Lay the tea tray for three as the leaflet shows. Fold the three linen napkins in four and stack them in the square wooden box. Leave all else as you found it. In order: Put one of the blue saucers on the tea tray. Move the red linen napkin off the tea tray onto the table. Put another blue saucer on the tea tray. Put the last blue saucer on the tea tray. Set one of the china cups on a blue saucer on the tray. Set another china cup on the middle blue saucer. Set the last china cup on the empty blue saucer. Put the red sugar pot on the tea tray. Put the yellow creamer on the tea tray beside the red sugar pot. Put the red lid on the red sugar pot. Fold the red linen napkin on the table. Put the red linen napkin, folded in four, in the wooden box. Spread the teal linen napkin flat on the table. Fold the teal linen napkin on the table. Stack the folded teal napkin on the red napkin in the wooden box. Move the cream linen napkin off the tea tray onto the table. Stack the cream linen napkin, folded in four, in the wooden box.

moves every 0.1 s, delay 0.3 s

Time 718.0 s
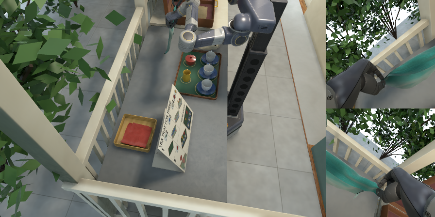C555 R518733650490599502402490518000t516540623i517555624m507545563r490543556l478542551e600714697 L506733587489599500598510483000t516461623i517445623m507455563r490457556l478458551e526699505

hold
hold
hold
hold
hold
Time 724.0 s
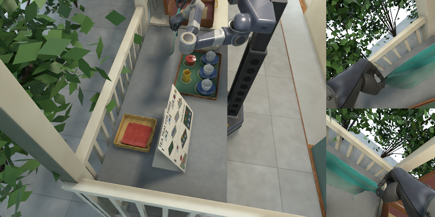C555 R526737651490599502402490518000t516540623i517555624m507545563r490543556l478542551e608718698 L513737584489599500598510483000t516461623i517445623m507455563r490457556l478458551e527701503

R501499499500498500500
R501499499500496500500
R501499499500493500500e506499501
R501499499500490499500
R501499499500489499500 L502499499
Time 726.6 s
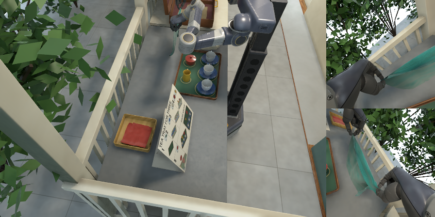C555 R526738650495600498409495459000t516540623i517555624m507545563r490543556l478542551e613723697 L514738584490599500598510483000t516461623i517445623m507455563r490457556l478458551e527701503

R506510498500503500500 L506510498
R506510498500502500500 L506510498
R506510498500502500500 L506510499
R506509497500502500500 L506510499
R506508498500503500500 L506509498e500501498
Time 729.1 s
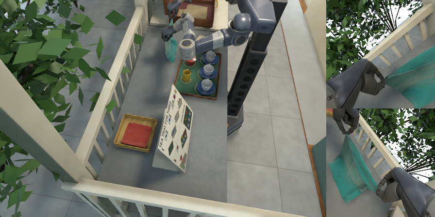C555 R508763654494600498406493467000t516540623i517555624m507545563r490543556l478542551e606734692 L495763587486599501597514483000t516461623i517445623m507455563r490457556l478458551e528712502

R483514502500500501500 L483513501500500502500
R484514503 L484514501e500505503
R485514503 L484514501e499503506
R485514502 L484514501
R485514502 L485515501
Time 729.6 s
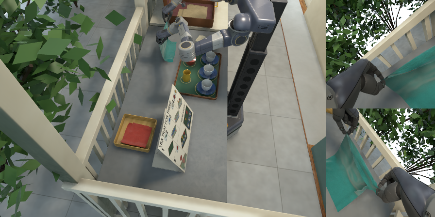C555 R499771656493600497406492467000t516540623i517555624m507545563r490543556l478542551e600736689 L486771588484599501597516483000t516461623i516445624m507455563r490457556l478458551e528716504

R484514502500501501500 L485515502
R484514502e487500495 L484514501501500501500
R485513502500500501500 L485513501
R487512502 L487512501500500501500
R491509501 L491509500
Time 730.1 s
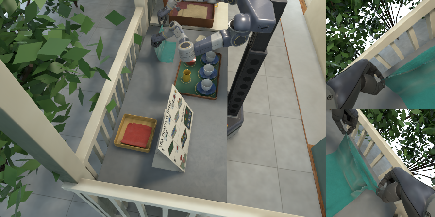C555 R489779657492600497406492467000t516540623i517555624m507545563r490543556l478542551e593737686 L476779590483599502597517483000t516461623i516445624m507455563r490457556l478458551e528719507

R495505500 L494505500
R498502500 L498502499
hold
hold
hold
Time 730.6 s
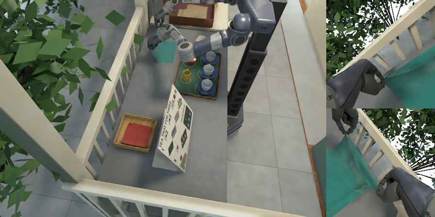C555 R485783658492600497406492467000t516540623i517555624m507545563r490543556l478542551e590738684 L472783590483598501597517483000t516461623i516445624m507455563r490457556l478458551e528722510

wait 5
R504500498 L503500499
R507501497 L507501498e500498499
R512502497 L512503497500500499500
R515503496501500499500 L515503496
R518504495 L517505496500500498500
R519505495 L518505496500500498500
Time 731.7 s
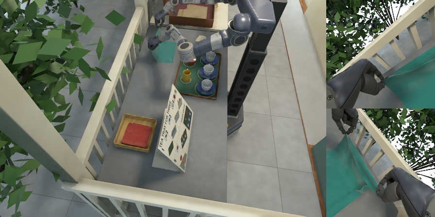C555 R487784658492600497406491467000t516540623i517555624m507545563r490543556l478542551e592739685 L474783590483598501597517483000t516461623i516445624m507455563r490457556l478458551e528721509

R519506495500500499500 L519506496499500498500
R519506495e512504502 L519506496499500498500e501502497
R519506495500500499500 L519507497500500498500e501502497
R518506496 L518507497500500498500e502504497
R518507496500500499500 L518507496e503506497
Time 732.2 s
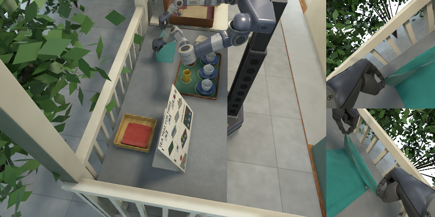C555 R497787655493600498406493467000t516540623i517555624m507545563r490543556l478542551e600743685 L483787588486599501598514483000t516461623i516445624m507455563r490457556l478458551e530724506

R518508497 L518508496499500499500e503506497
R517509497501499498500 L517510497500500498500e503507498
R516511496 L516511497500500498500e503507499
R515512496 L515511497499500498500e503507499
R515511497500500499500 L515512497499500497500e503507499
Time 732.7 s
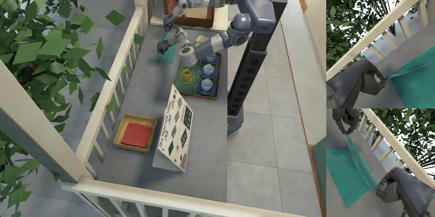C555 R506791653495600498406494467000t516540623i517555624m507545563r490543556l478542551e608746685 L493791586489599500598511483000t516461623i516445624m507455563r490457556l478458551e531727504

R515511497 L514512497e502505500
R513510497501500499500 L513511497500500498500
R510508498 L510508498
R507505498 L506504498
L503502499
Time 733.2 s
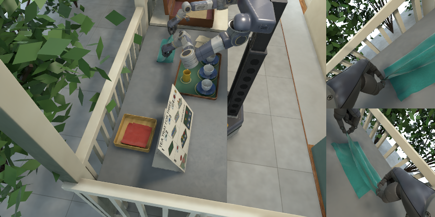C555 R514798652497600499406497467000t516540623i517555624m507545563r490543556l478542551e615750683 L501798585493600499598507483000t516461623i516445624m507455563r490457556l478458551e533730503

L502500499
hold
hold
hold
R499498500 L498498500
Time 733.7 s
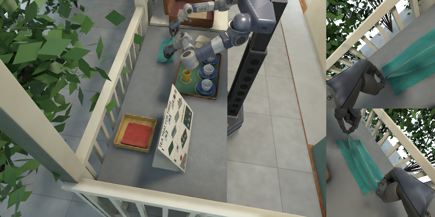C555 R516800651497600499406497467000t516540623i517555624m507545563r490543556l478542551e617751682 L503800584494600499598506483000t516461623i516445624m507455563r490457556l478458551e533731503

R495495501 L495496500
R491492501 L491493501500500501500
R487490501 L487489502
R485488502499500501500 L484487502501500502500
R484487502 L484488502e496491502
R483488503 L483488502e495490504
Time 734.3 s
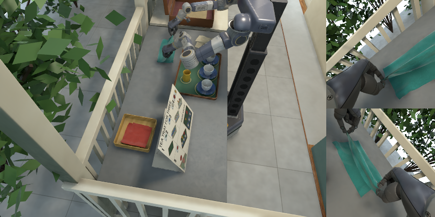C555 R512797652497600499406497467000t516540623i517555624m507545563r490543556l478542551e612749683 L499797585493600499598507483000t516461623i516445624m507455563r490457556l478458551e532730504

R482489503500500501500 L482489502500500502500e496492504
R481491503 L482492502e496493505
R481493502500501501500 L481493502
R480494503 L480493503501500501500
R481494503500500501500 L480494502
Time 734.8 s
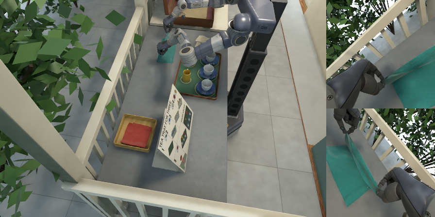C555 R502791654496600498406496467000t516540623i517555624m507545563r490543556l478542551e603745685 L489791587490600500598509483000t516461623i516445624m507455563r490457556l478458551e530725505

R482494503 L482494502
R483495502 L484495502500500501500
R488496501 L488496501
R493497501e492494500 L493497500
R499500500500500501500 L499499500
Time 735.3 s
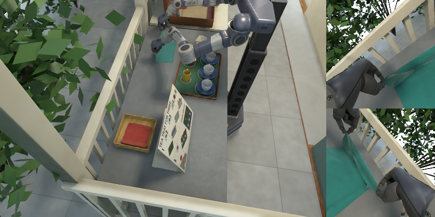C555 R491789656496600498406495467000t516540623i517555624m507545563r490543556l478542551e593741684 L478788589490599500598510483000t516461623i516445624m507455563r490457556l478458551e529724509

R504502499 L504502499
R508504498 L508505498
R510506497 L510507497e501502499
R512508497500500499500 L512509497500500499500
R513509497 L512509497
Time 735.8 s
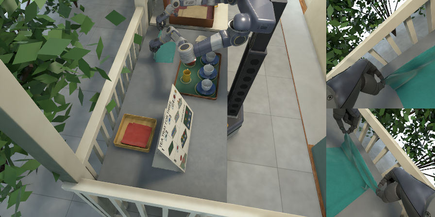C555 R491790656495600498406495467000t516540623i517555624m507545563r490543556l478542551e593741684 L478790589489599500598511483000t516461623i516445624m507455563r490457556l478458551e529724509

R513509497 L512509497500500499500
R513508498501500500500 L513509497500500499500
R513509497501500499500 L513509497500500499500
R512509497 L512508497500500499500
R512508498 L512508497499500498500
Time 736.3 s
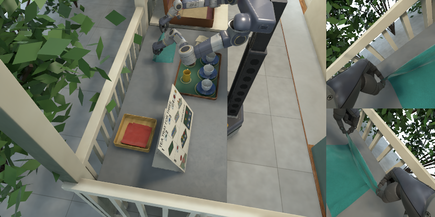C555 R497794655496600499406495467000t516540623i517555624m507545563r490543556l478542551e599745683 L484794588491600500598509483000t516461623i516445624m507455563r490457556l478458551e530727507

R512508498 L512508498e500501500
R512507497500500499500e507502501 L511508498500500499500
R512507497 L511507498500500498500
R511507498501500499500 L511507497
R511507497 L511507497500500498500
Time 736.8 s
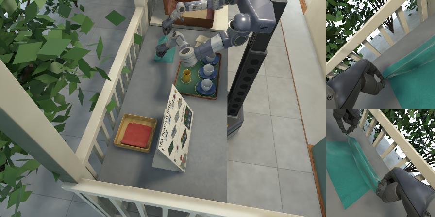C555 R503799654497600499406497467000t516540623i517555624m507545563r490543556l478542551e604748683 L490799587493600500598507483000t516461623i516445624m507455563r490457556l478458551e531729506

R510506498500500499500 L511507498500500498500
R509506497500500499500 L509506498
R507505498 L507505498500500499500
R505502499 L505503499
R503500499 L503501499
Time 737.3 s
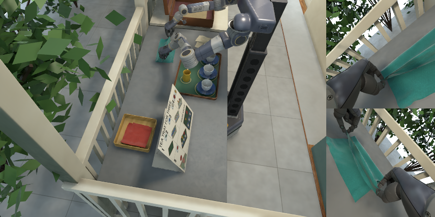C555 R509804653499600500406499467000t516540623i517555624m507545563r490543556l478542551e609750682 L495803586497600499598503483000t516461623i516445624m507455563r490457556l478458551e533732505

R502500499
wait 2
R502500499 L502500499
R503500499 L503500499
R505501499 L505501499500500499500
R507502498 L507502499
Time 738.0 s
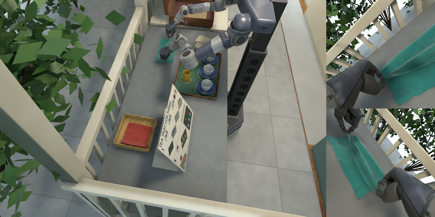C555 R510804653499600500406499467000t516540623i517555624m507545563r490543556l478542551e610751681 L497804586497600499598503483000t516461623i516445624m507455563r490457556l478458551e533732505

R508502498501500499500 L508502499
R508502498 L508503499499500499500
R508502498 L508503498e499500502
R507503498 L507504499e500500501
R506504498 L505504499e501502500
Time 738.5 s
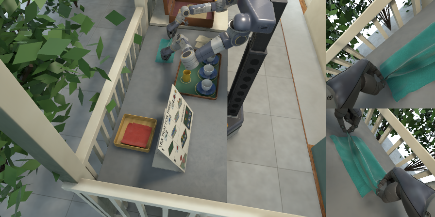C555 R513805652500600500406500467000t516540623i517555624m507545563r490543556l478542551e613752681 L499805585498600499598501483000t516461623i516445624m507455563r490457556l478458551e534734505

R505505499 L505505499e501503500
R504505499 L505505499e501503500
R503504499 L504504499
R502502499 L502502499
R502501499 L501501499
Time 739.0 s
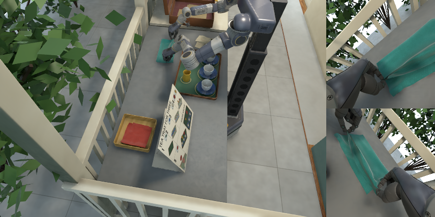C555 R516808652500600500406500467000t516540623i517555624m507545563r490543556l478542551e615754680 L503808585499600498599500483000t516461623i516445624m507455563r490457556l478458551e534735505

hold
L501500499
hold
hold
R501500500500501500500
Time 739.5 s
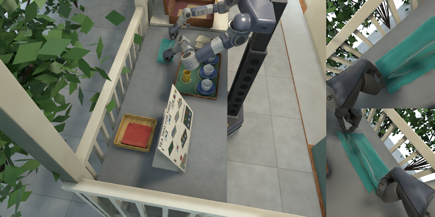C555 R516809651500600500406500467000t516540623i517555624m507545563r490543556l478542551e616754679 L503809585499600498598500483000t516461623i516445624m507455563r490457556l478458551e534735505

R501501500500502501500
R501501499499504502500 L501500499501500501500
R502501499499505502500 L501501499501500502500
R502502499500506502500 L502501499500500502500
R501503499500506503500 L502501499500500502500
R501503499500506503500 L502501499500500502500
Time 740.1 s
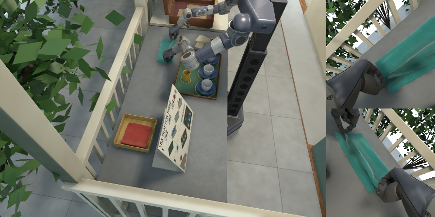C555 R516810652498600499404498472000t516540623i517555624m507545563r490543556l478542551e618756677 L503810585498600499598502483000t516461623i516445624m507455563r490457556l478458551e535736505

R501502500499506502500 L501501499500500502500
R501501499499504501500
R501500499500503501500e501501498 L501500500501500501500
hold
R501500500
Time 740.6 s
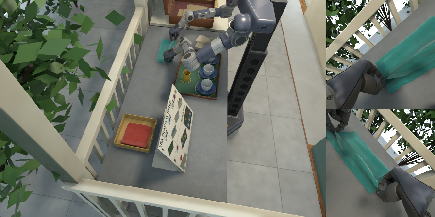C555 R516811651494600499402494483000t516540623i517555624m507545563r490543556l478542551e621760673 L503810585495600499598505483000t516461623i516445624m507455563r490457556l478458551e535737505

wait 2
R502499499 L501499499
R503499499t500502499i500498499m500500502r500499502l500499501 L502499499t500499500i500501500m500500502r500501502l500501501
R503500498t499495501i499504501m500499503r500497504l501499503 L503499499t499505501i499495501m499502506r500501504l501503503
R504499497t499490502i498508502m500499509r500498508l501498507 L504499499t500509502i499491502m499503508r500503507l501502507
R504499497t500486502i499512502m500499506r500499507l501498506 L504499499t500512501i499489501m500501508r500502507
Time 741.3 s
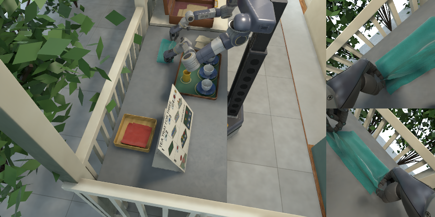C555 R517811651493600499401493484000t516540623i517555624m507545563r490543556l478542551e622760673 L503810585494600500598506483000t516461623i516445624m507455563r490457556l478458551e535737504

R504500498t500489501i499506501 L504500499t500507501i499494501m500500505r500501505l500500504
R504500499t500486500i500507500m500500502r500500502l500500502 L504500499t500507500i500493500l500500502
R504500498t500490500i500501499 L504499499t500503500i500496500m500500502r500500502
R504500498t500487500i500506500m499500502r500500501l500500501 L504499499t500506500i500494500
R504500498i500504500m499500502 L503499499t500503500i500497500
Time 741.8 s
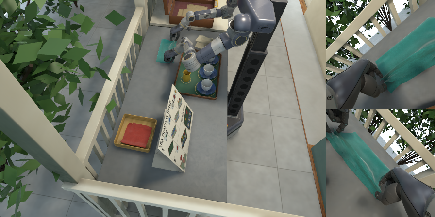C555 R518811651493600499402493484010t515529624i515565626m507544571r490540565l479539558e624760672 L505810584494600500598506483011t515472624i515435625m506457573r490460565l479461558e536737504

R504500498t501489500i500507500 L503499499t500506500i500495500
R504500498t501491500 L504499499t500504500
Rt501492500i500504500m500500501 L504500499t500505500i499496500
R502500499t500495500
R502500499t500498500
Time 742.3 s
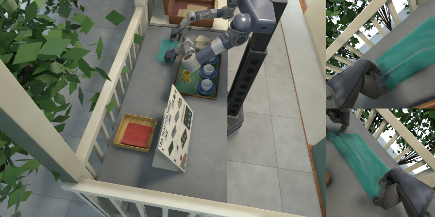C555 R520811650493600499401493484028t515515624i515573625m506544574r490540566l479539559e625761671 L507810584494600500598506483021t515479624i516427625m507457574r490460566l478461559e536738504

Rt500505501i500497500 Li500499500
Rt500511500i500492499m500500497r500500498l500500498
Rt501514499i501490498r500500497l501500497
Ri501492499m500500497
Rt500506500i500496500m500500497r500500497l501501497
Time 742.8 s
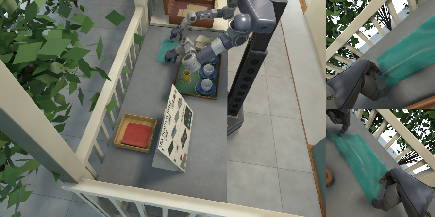C555 R521811649494600499401494484029t515514624i516572625m506544574r490540566l478539559e626761671 L507810584494600500598506483027t515482624i515424625m507457574r490460566l478461559e536738504

Rt499501500i499499500m500500497r500500497 L501499499
Rt499500501m500500497l500500498
Ri499500500r500501498l500500499
Ri500501501m501500500r500501500l500500501
Rt500499500m500500502
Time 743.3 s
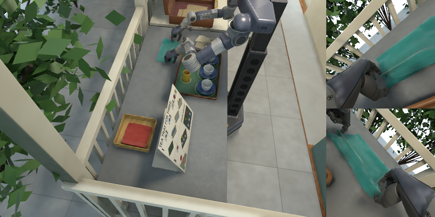C555 R520811649494600499401493484015t516525623i516565624m506544569r490540561l479540555e626761671 L507810584494600500598506483027t515482624i515424625m507457574r490460566l478461559e536738503

R501497500r500500502l500500502 L501497500
R501493500500499500500m500500503r500500502 L500494500
R502486499500498500500i499503500m500500505r500499505l500499504 L499488500500502499500e495490499
R503480499500497499500t500493500i499510500r500499503l500499503 L498483500499503499500t500501500i500499500
R503479499501495499500m500500502 L497482502499506499500
R503481499501493499500t500498500i500502500m500500501r500500501l500500501 L496484505500509498500t500502500i500498500
